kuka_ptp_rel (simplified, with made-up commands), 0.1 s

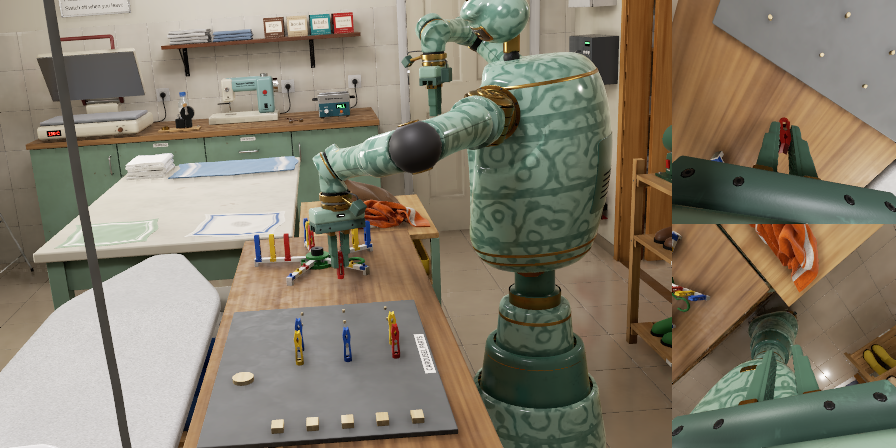R joints 132 45 -91 130 -92 113 -132, 299 -159 328, 0 0 -100, 0 -100 0, 21. L joints 113 88 -123 125 108 -93 22, 330 409 84, -1 2 -100, 70 72 1, 12. Torso joints 368. Base. Camera -371 1798 598, 44 -86 -27, -90 -44 -7

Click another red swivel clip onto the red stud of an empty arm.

R: PTP_REL {A1 0.01, A2 -0.02, A3 0.03, A4 0.03, A5 0.03, A6 0.00, A7 0.06}
L: PTP_REL {A1 -1.02, A2 -5.39, A3 0.62, A4 -0.58, A5 0.31, A6 1.70, A7 5.51}
L: GRIP(0.2)
